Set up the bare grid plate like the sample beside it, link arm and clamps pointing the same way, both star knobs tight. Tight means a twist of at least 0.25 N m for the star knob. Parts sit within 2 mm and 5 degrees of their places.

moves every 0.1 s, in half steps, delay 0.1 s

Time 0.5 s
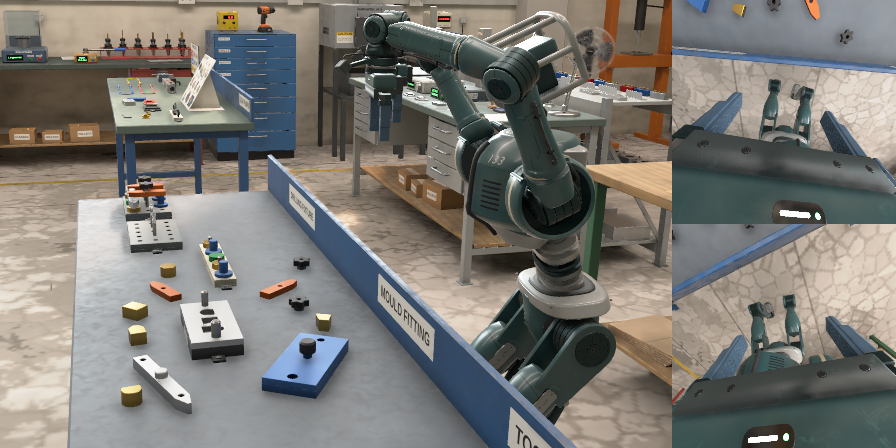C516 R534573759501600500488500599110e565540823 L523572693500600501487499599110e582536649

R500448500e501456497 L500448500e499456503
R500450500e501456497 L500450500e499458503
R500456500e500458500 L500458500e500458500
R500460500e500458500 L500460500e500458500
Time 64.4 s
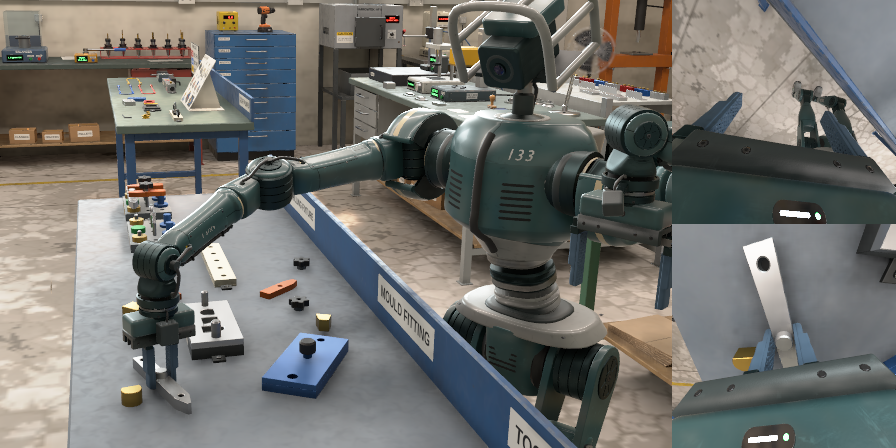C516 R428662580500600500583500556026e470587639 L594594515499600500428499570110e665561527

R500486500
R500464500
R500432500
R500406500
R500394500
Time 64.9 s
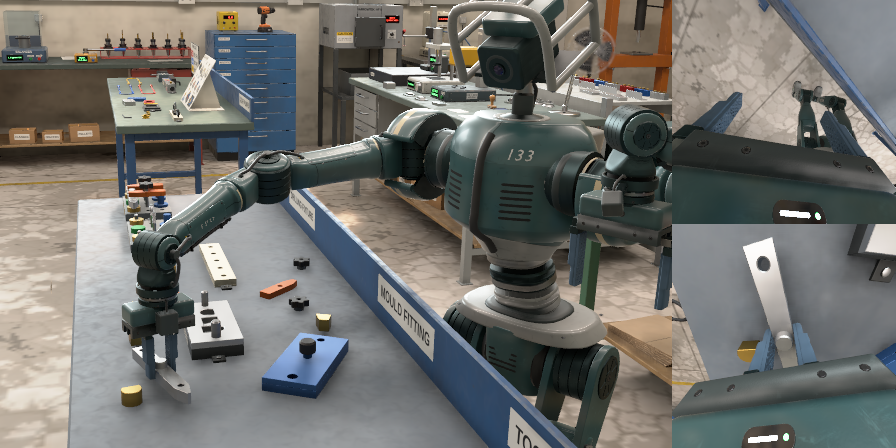C516 R428656580500600500583500556026e469583641 L594594515500600500428499570110e665561527

R500396500
R502422499
R502462499
hold
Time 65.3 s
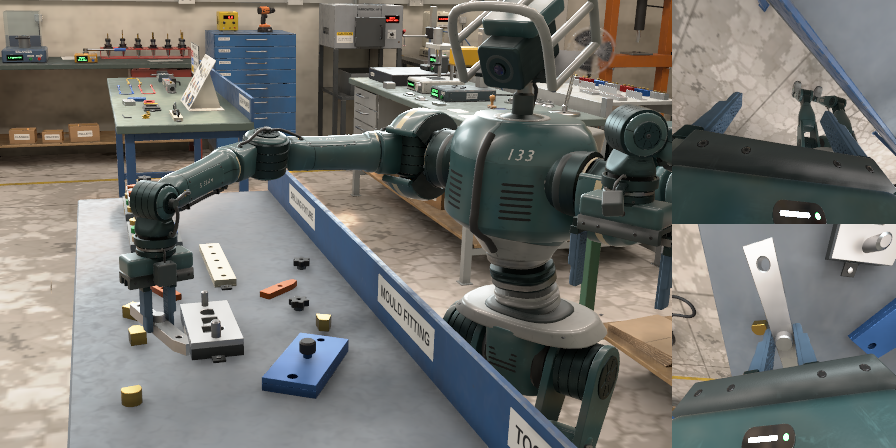C516 R428635580500600500583500556026e467573644 L594594515500600500428499570110e665561527

hold
hold
B499499500
B498497500
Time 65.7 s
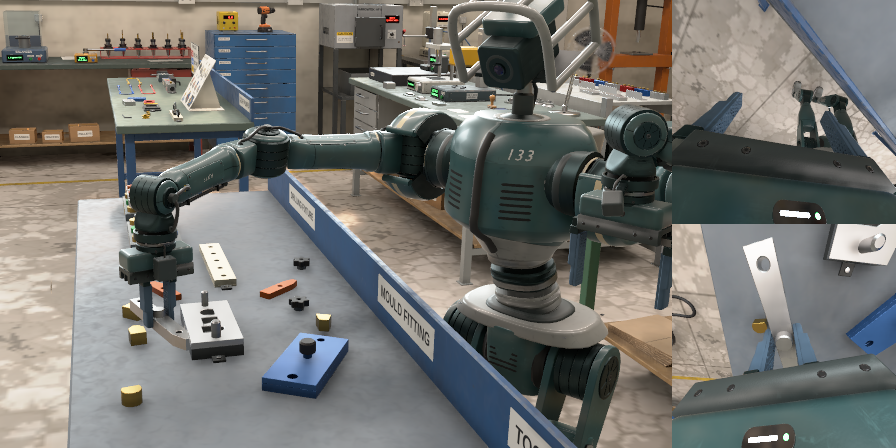C516 R428635580500600500583500556026e468573644 L594594515500600500428499570110e665561527

B497494500
R499498503 B495491500
B493489500
B491486500
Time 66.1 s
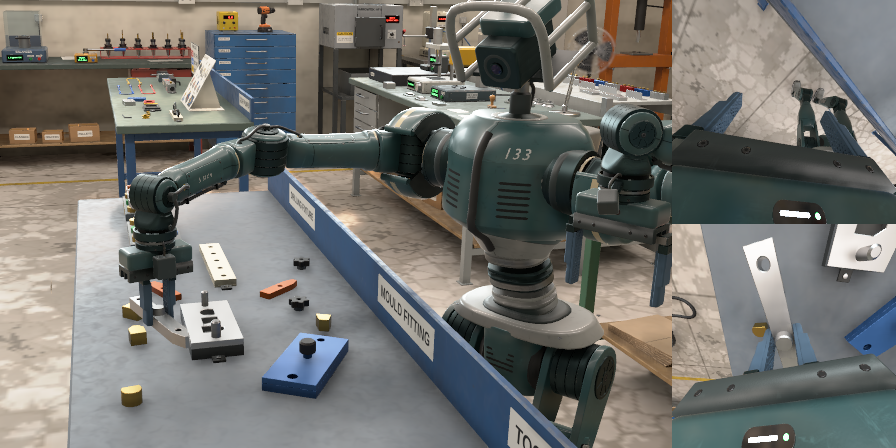C516 R427635583500600500583500556026e467573646 L593594518500600500428499570110e665561530

B490483500
B488479500
B487477500
B485475500
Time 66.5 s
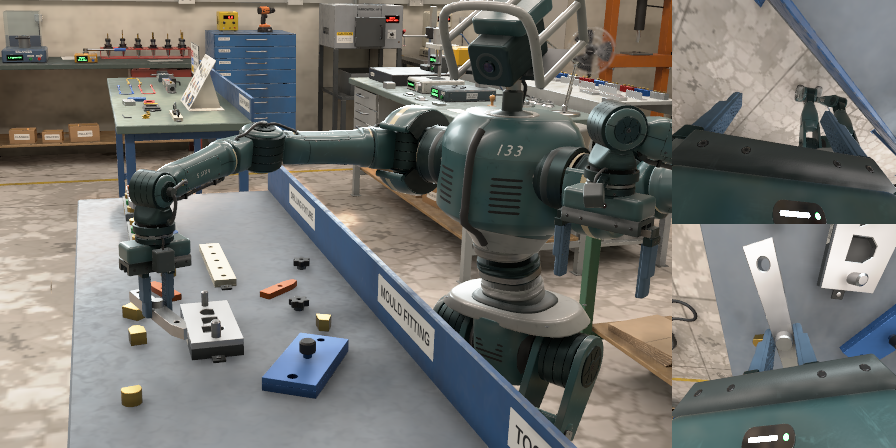C516 R425635592500600500583500556026e465573654 L591594527500600500428499570110e663561538

B483473500
B482470500
B481468500
B480467500
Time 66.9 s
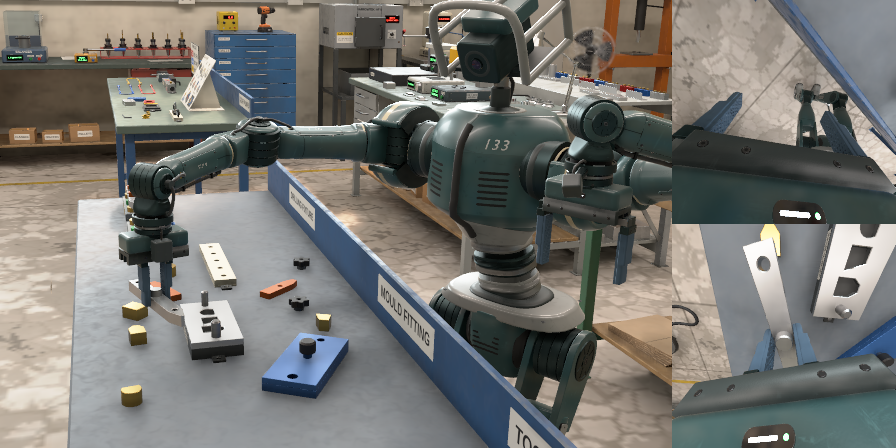C516 R421635606500600500583500556026e461573667 L588594540499600500428499570110e659561551

B479465500
B479463500
B478462500
B477461500
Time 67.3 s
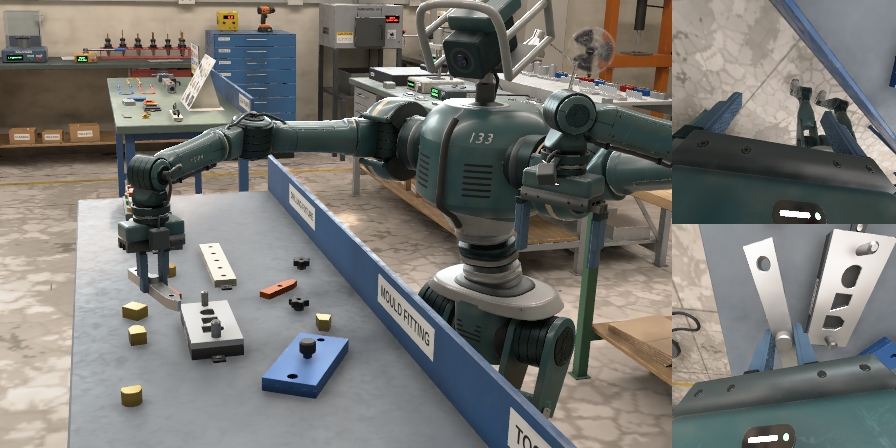C516 R417635623500600500583500556026e457573684 L583594557499600500428499570110e655561567

B476461500
B476460500
B476460499
B476459499
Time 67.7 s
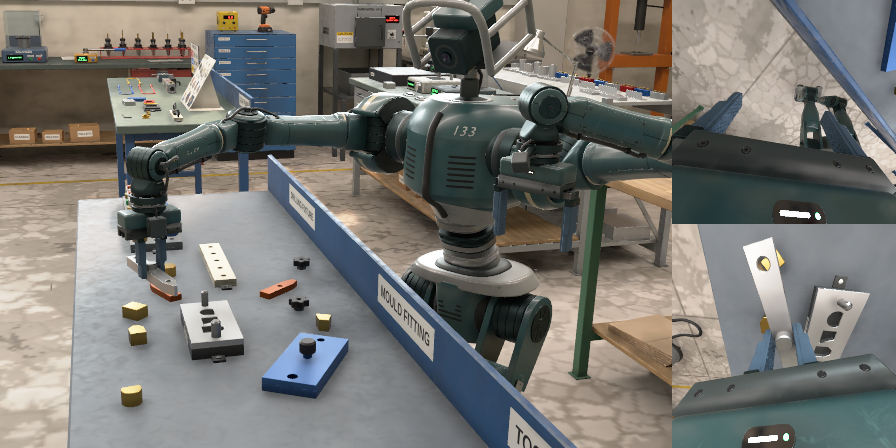C516 R412635642500600500583500556026e452573703 L578594576499600500428499570110e650561586

B476459500
B476459500
B476460500
B476461500
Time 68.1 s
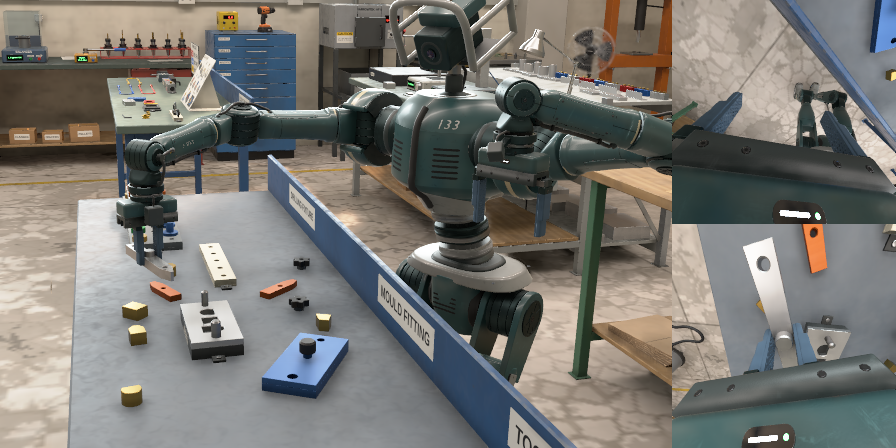C516 R407635661500600500583500556026e447573722 L573594596500600500428499570110e645561605

B477462500
B478463500
B479465500
B480466500
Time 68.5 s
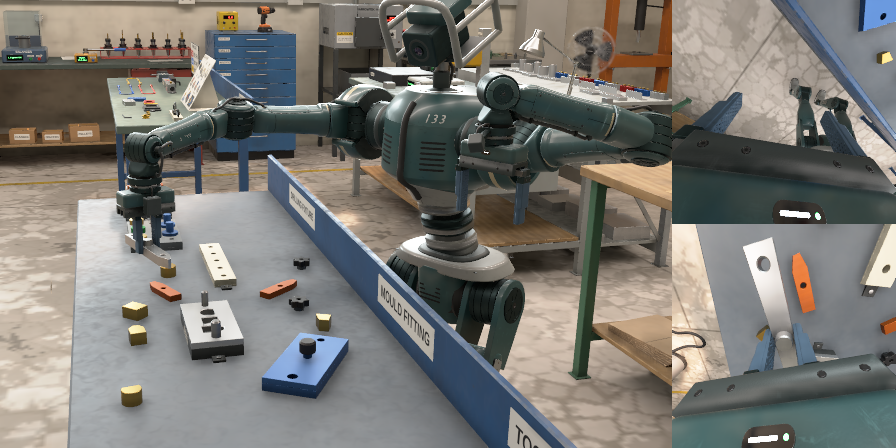C516 R402635680500600500583500556026e442573741 L568594614500600500428500570110e640561624

B481468500
B482470500
B483472500
B485474500
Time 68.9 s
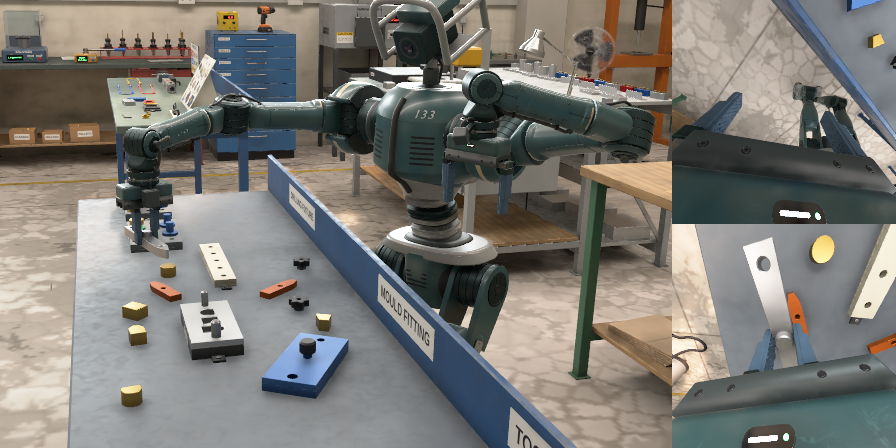C516 R398635695500600500583500556026e438573756 L565594629500600500428500570110e636561639

B487477500
B488479500
B489482500
B491485500
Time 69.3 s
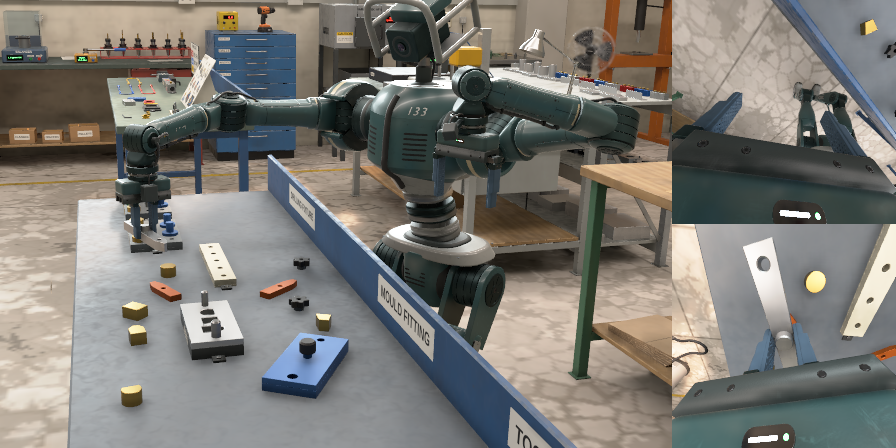C516 R395635705500600500583500556026e435573768 L562594640500600500428500570110e633561651

B493488500
B494490500
B496493500
hold
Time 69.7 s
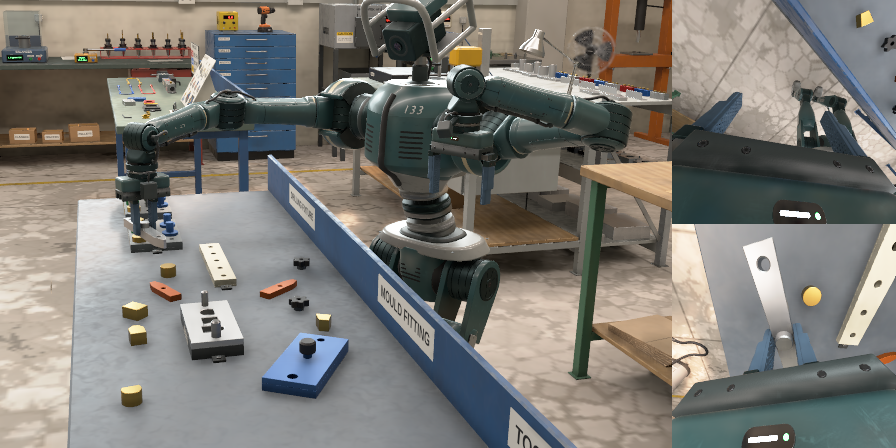C516 R394635711500600500583500556026e434573774 L560594645500600500428500570110e631561657

hold
hold
hold
hold
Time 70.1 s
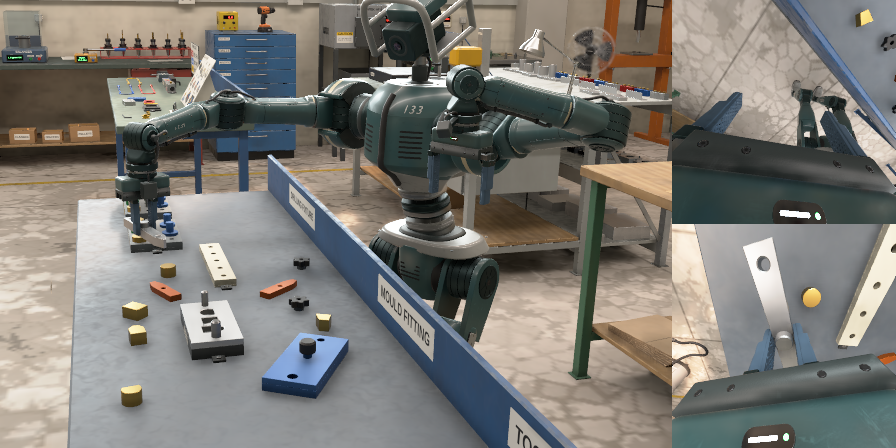C516 R394635711500600500583500556026e433573775 L560594645500600500428499570110e631561658

R494498526500502500500
R487498552500504500500
R477498581500508500500
R473498593500510500500
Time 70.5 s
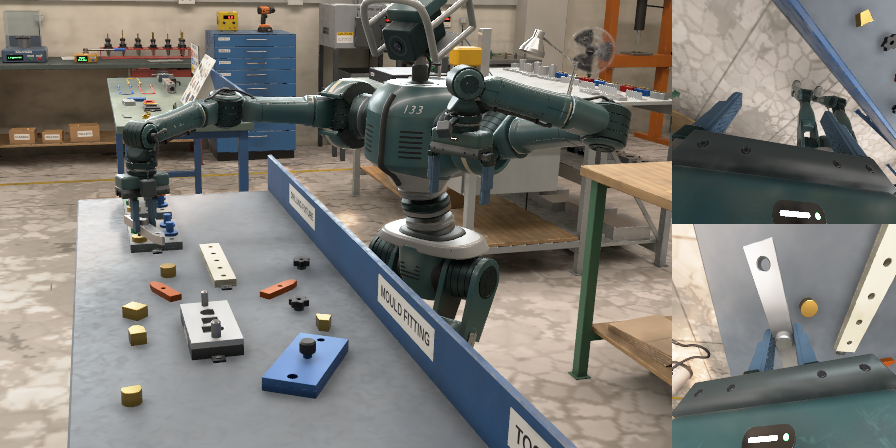C516 R392635718500600500584500554026e432572780 L560594646499600500428499570110e631561658

R473498603500512500500
R473498603500512500500
R472498606500514500500
R470498605500514500500
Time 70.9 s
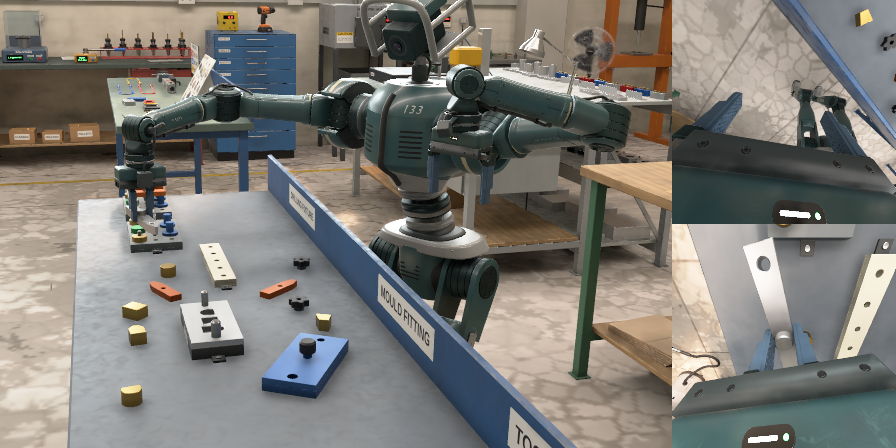C516 R386635740499600500588501547026e429572799 L560594646499600500428499570110e631561658

R471498604499514498500
R471498604499514498500
R472500606502516499500
R471500607503514501500
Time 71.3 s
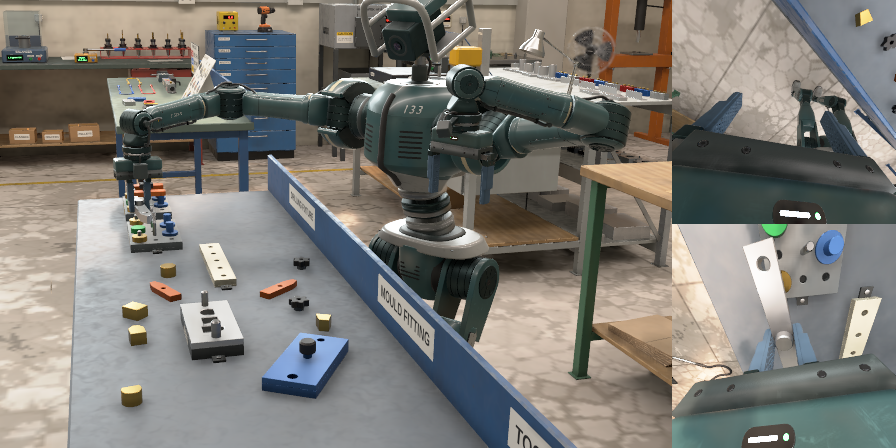C516 R380635762500600499593500537026e430573815 L560594646499600500428499570110e631561658

R471498607500512500500
R473502603500512500500
R477526588500510500500
R482550566e509510520
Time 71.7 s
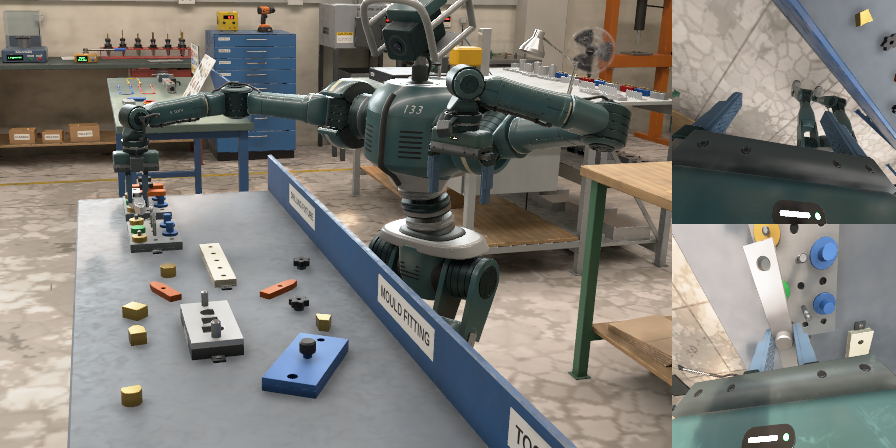C516 R374636784500600500596500528026e434574827 L560594646499600500428499570110e631561658

R488560539500502500500e502510506
R494552516
R499530503
hold
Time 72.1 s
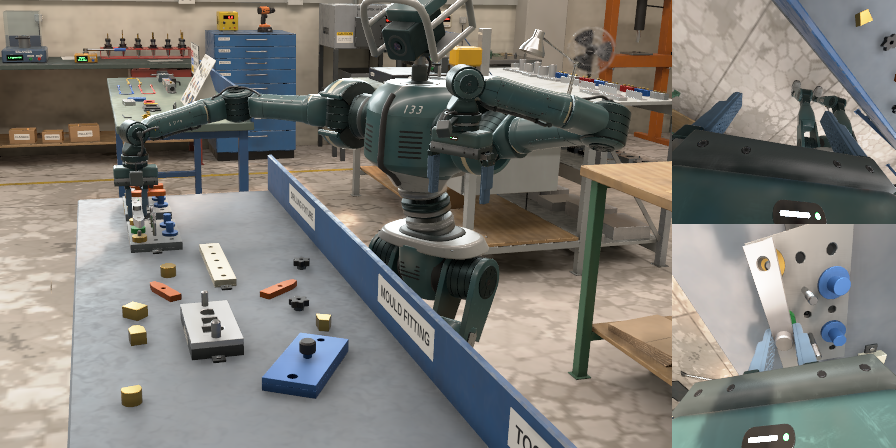C516 R372647792500600500596500527026e435577830 L560594646500600500428499570110e631561658

hold
hold
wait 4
R500502500
R502504499
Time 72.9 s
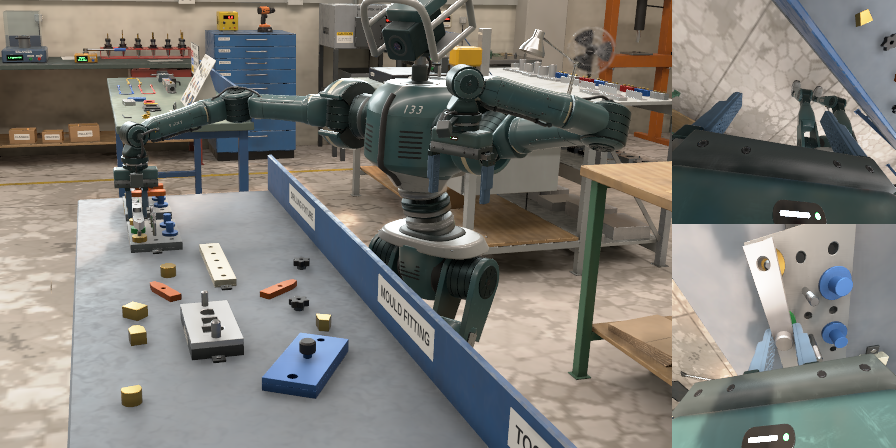C516 R372648792500600500596500527026e434577830 L560594646500600500428499570110e631561658

R502508499
R500510500
R500516500
R502518499
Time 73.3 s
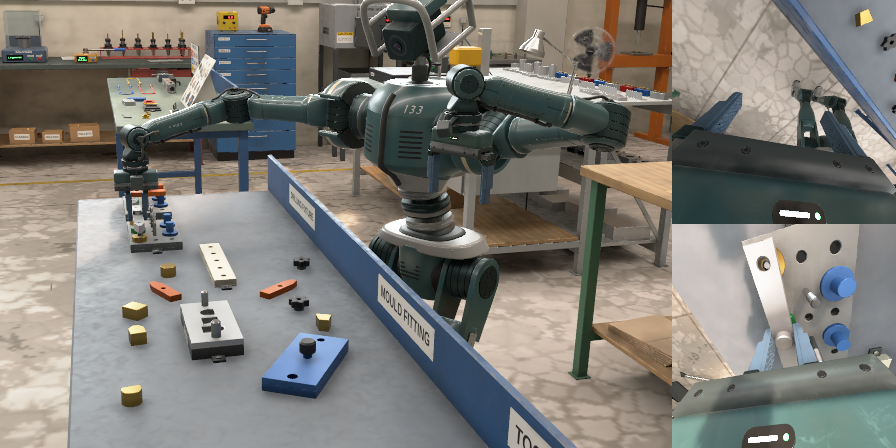C516 R372650792500600500596500527026e434578829 L560594646500600500428500570110e631561658

R502516499
R500510500
R500504500
R500500500
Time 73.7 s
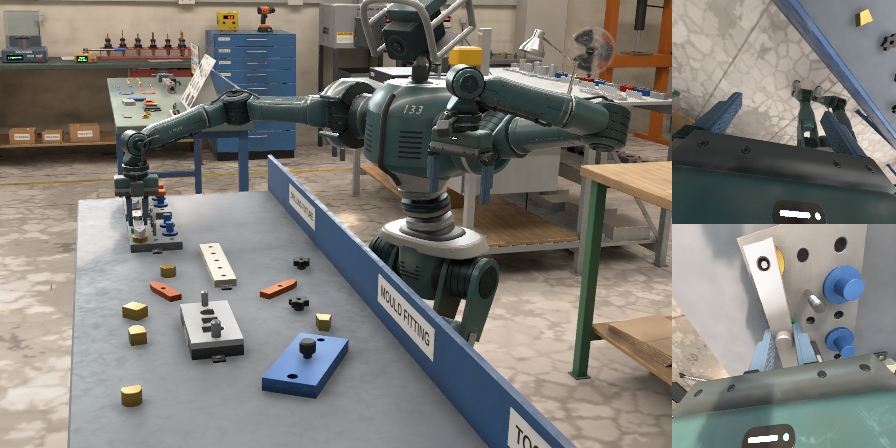C516 R372653792500600500596500527026e434579829 L560594646500600500428500570110e631561658

hold
hold
R500502500500500500519
hold
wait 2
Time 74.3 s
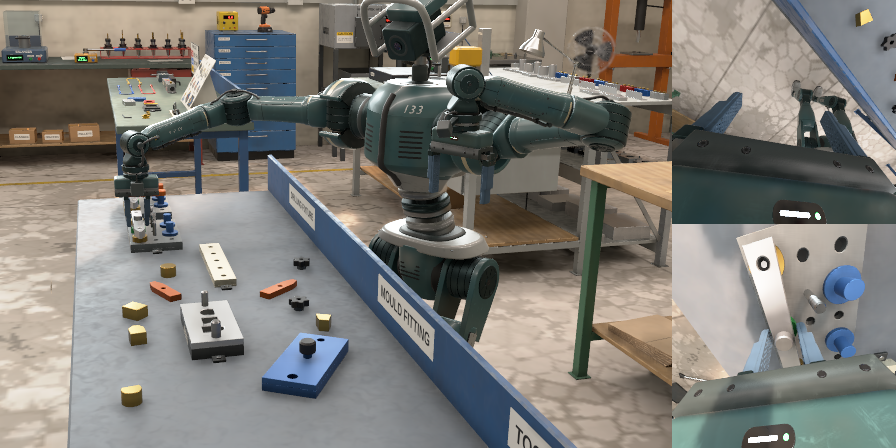C516 R372653791500600500596500527040e434579828 L560594646499600500428499570110e631561658

hold
hold
R500486500
R500460500
R503434491
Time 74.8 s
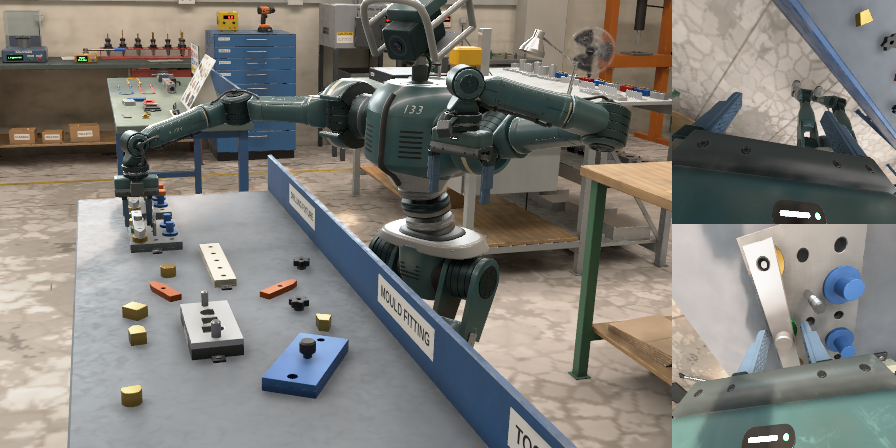C516 R372653791500600500596500527045e434579829 L560594646500600500428499570110e631561658

R510420472500498500500
R521432445500496500500
R530458419500492500500
R535480402502490499500
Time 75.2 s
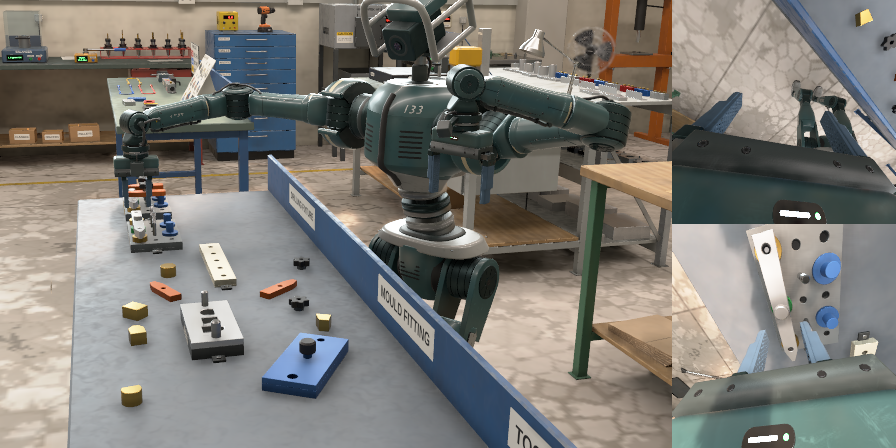C516 R374638785500600499596500528045e434575829 L560594646499600500428499570110e631561658

R538494395502488499500e485486450
R538500395500486500500
R538500395500486500500
R538500395500484500500
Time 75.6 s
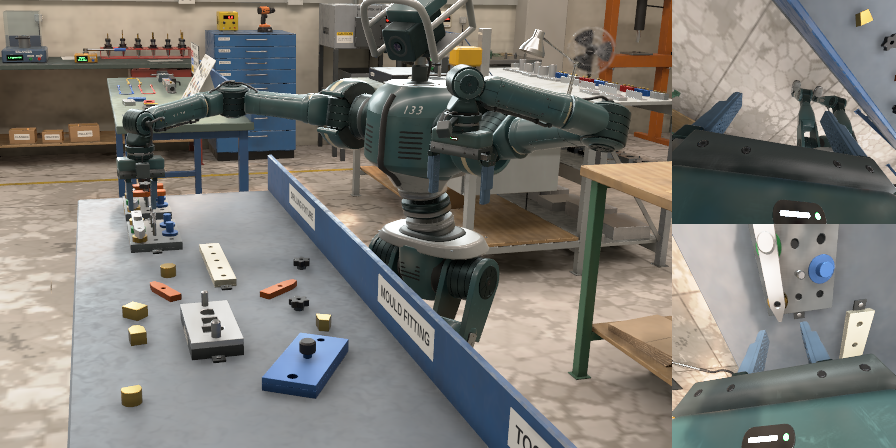C516 R381636764500600500593500536045e431572819 L560594646500600500428500570110e631561658

R538500395500484500500
R538500395497484499500
R538500395499484498500
R536500396500486500500
